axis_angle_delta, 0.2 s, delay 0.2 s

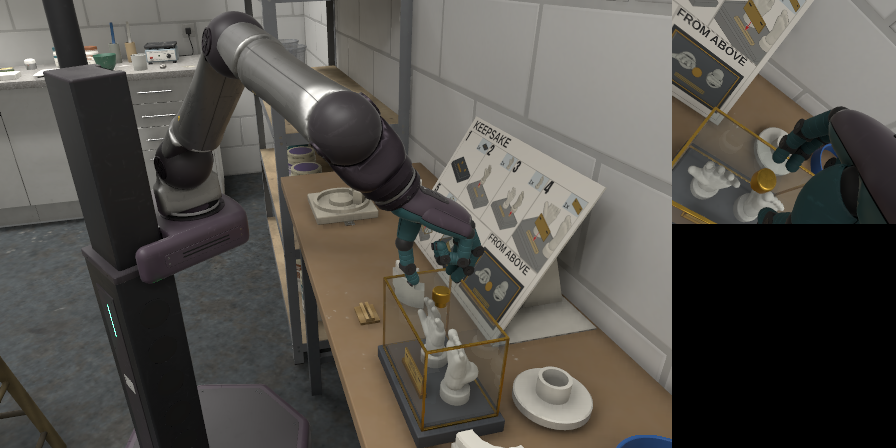R 67 -632 207, 1 -1 -100, 85 -53 1, 40, tips 15 19 124, 23 74 126, 6 75 125, -10 40 66, -22 39 59. Base. Camera -407 -959 562, 61 65 -45, 72 -69 -3

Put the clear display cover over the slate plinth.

position: -5.0 3.1 5.5; rotation: 0.99 -0.09 -0.06 0.1; gripper: 4.0; thumb: 0.0 0.0 0.0; index: 0.0 0.0 0.0; middle: 0.0 0.0 0.0; ring: 0.0 0.0 -0.1; little: 0.0 0.0 0.0
